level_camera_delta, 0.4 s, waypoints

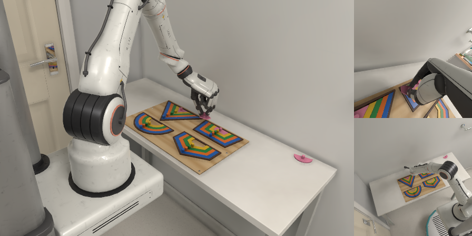R 139 619 1119, 5 100 3, 99 -5 -14, 0, tips 22 53 176, 23 81 178, 9 62 91, -14 59 81, -31 59 73. Base. Camera 690, 2 51 86, 100 -3 0

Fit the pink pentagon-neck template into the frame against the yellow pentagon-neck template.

R482502406501482496500t501508498i501491497m500501498r500502499l501500500
